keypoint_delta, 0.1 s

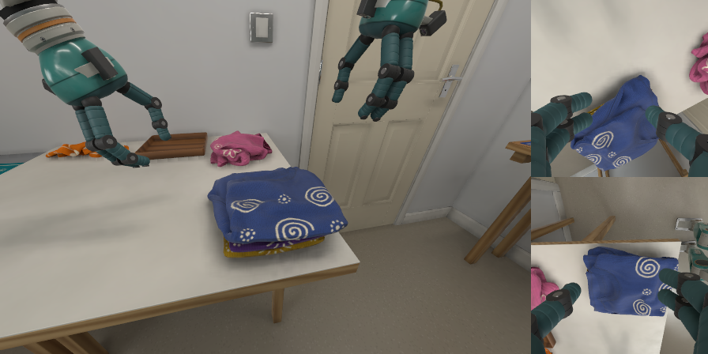R 147 47 336, -19 98 5, 21 9 -97, 79, tips 0 -48 146, 12 47 147, -12 47 147. L -194 113 304, 33 92 21, 24 -29 92, 53, tips 0 35 145, 12 -35 146, -12 -35 146. Base. Head -12 30. Camera 1069, 0 50 87, 100 0 0

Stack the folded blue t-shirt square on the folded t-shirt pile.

R500500500499500504501500496t500500500i500500500m500500500 L488518506516497483511494521t500487498i500511499m500511499 B500500500
